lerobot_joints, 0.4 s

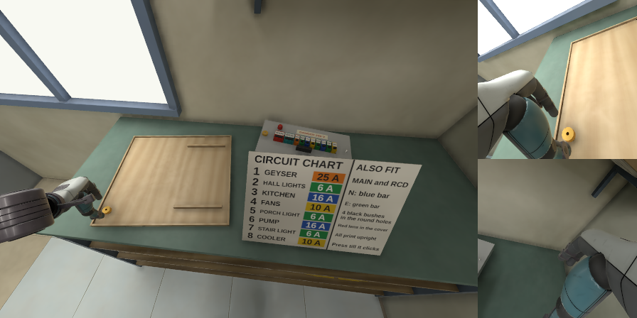R joints 81 112 -41 131 -100 74 -122, 470 -548 409, 0 0 -100, 87 -49 0, 119, tips 21 -14 152, 30 130 154, 6 130 155. L joints 98 101 -110 140 20 -62 96, 427 477 59, 2 0 -100, -85 -53 -2, 31, tips 21 -22 153, 22 -94 155, 9 -54 93. Torso joints 469. Base. Head 3 52. Camera 197 3 623, 62 3 -79, 5 -100 0
{"right_j1.pos": 80.9, "right_j2.pos": 111.9, "right_j3.pos": -41.5, "right_j4.pos": 131.1, "right_j5.pos": -100.5, "right_j6.pos": 73.8, "right_j7.pos": -122.1, "right_grip.pos": 100, "right_thumb_x.pos": 21.3, "right_thumb_y.pos": -13.6, "right_thumb_z.pos": 151.9, "right_index_x.pos": 29.9, "right_index_y.pos": 129.6, "right_index_z.pos": 153.6, "right_middle_x.pos": 5.8, "right_middle_y.pos": 130.3, "right_middle_z.pos": 154.5, "left_j1.pos": 97.7, "left_j2.pos": 100.5, "left_j3.pos": -109.5, "left_j4.pos": 139.7, "left_j5.pos": 20.4, "left_j6.pos": -62.0, "left_j7.pos": 96.2, "left_grip.pos": 26, "left_thumb_x.pos": 21.0, "left_thumb_y.pos": -22.3, "left_thumb_z.pos": 153.5, "left_index_x.pos": 21.5, "left_index_y.pos": -94.0, "left_index_z.pos": 155.0, "left_middle_x.pos": 8.9, "left_middle_y.pos": -53.9, "left_middle_z.pos": 93.2, "t1.pos": 469.3, "forward.pos": 0.0, "left.pos": 0.0, "turn_left.pos": 0.0, "pan.pos": 2.9, "tilt.pos": 51.7}

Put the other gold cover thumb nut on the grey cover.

{"right_j1.pos": 80.9, "right_j2.pos": 111.9, "right_j3.pos": -41.5, "right_j4.pos": 131.0, "right_j5.pos": -100.5, "right_j6.pos": 73.7, "right_j7.pos": -122.1, "right_grip.pos": 100, "right_thumb_x.pos": 21.2, "right_thumb_y.pos": -13.5, "right_thumb_z.pos": 151.9, "right_index_x.pos": 30.0, "right_index_y.pos": 129.5, "right_index_z.pos": 153.6, "right_middle_x.pos": 5.7, "right_middle_y.pos": 130.2, "right_middle_z.pos": 154.5, "left_j1.pos": 97.6, "left_j2.pos": 99.3, "left_j3.pos": -109.8, "left_j4.pos": 140.1, "left_j5.pos": 19.9, "left_j6.pos": -64.9, "left_j7.pos": 98.5, "left_grip.pos": 26, "left_thumb_x.pos": 21.1, "left_thumb_y.pos": -22.4, "left_thumb_z.pos": 153.5, "left_index_x.pos": 20.7, "left_index_y.pos": -93.8, "left_index_z.pos": 154.9, "left_middle_x.pos": 8.9, "left_middle_y.pos": -53.9, "left_middle_z.pos": 93.3, "t1.pos": 469.4, "forward.pos": 0.0, "left.pos": 0.2, "turn_left.pos": 0.0, "pan.pos": 2.9, "tilt.pos": 51.7}
